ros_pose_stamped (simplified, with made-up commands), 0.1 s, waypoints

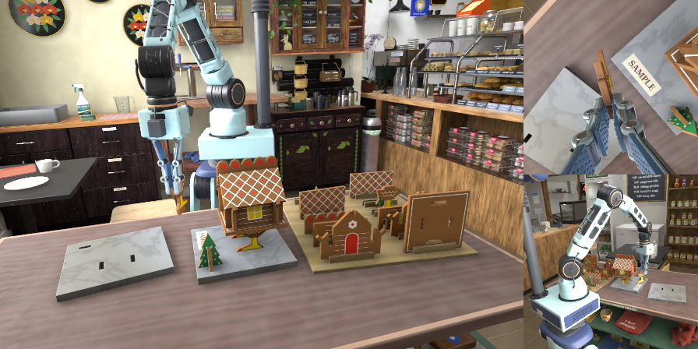R 514 -96 155, -1 1 -100, 21 98 0, 7. Base. Camera 1284 114 427, -95 0 -31, 1 100 -4
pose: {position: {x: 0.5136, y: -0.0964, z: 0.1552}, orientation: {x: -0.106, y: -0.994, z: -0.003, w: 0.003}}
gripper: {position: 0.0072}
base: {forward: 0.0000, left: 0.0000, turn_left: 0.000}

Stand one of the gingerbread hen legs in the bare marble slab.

pose: {position: {x: 0.5827, y: -0.1673, z: 0.1452}, orientation: {x: 0.050, y: -0.999, z: -0.002, w: -0.001}}
gripper: {position: 0.0067}
base: {forward: 0.0002, left: 0.0007, turn_left: 0.000}
